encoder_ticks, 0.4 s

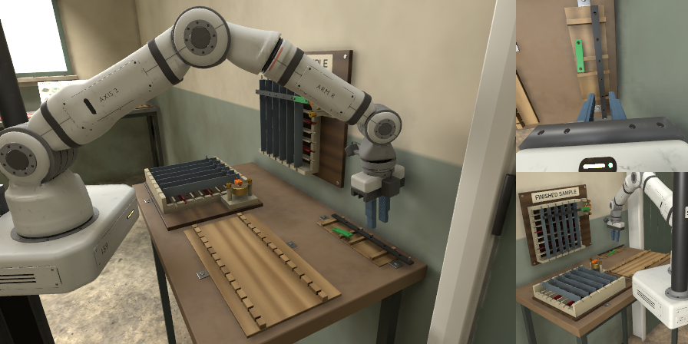R joints 0 55 67 4 51 -118, 768 13 65, 11 5 -99, 89 43 12, 25. Torso joints 518. Base. Camera 493 -622 423, 1 94 -34, 100 -2 -3
2047,2677,2811,2092,2633,706,25,518,0,0,2048

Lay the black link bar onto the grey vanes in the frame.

2048,2700,2807,2093,2610,704,25,518,0,0,2048
